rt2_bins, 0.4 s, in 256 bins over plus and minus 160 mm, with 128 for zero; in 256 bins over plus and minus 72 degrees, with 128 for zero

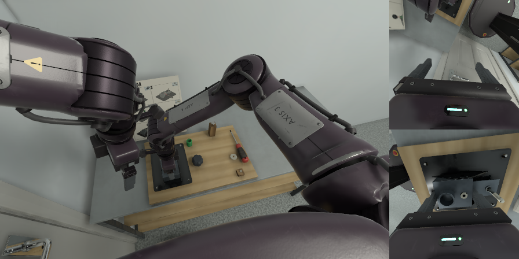R 463 -10 64, 0 0 -100, 100 -5 0, 85. L 354 101 373, -2 28 -96, -95 -30 -6, 110. Base. Head -17 52. Camera 128 -22 750, 58 -18 -79, -29 -96 0

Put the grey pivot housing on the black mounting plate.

0 128 128 127 128 128 128 14 128 128 128 128 128 128 0 128 128 128 128 128
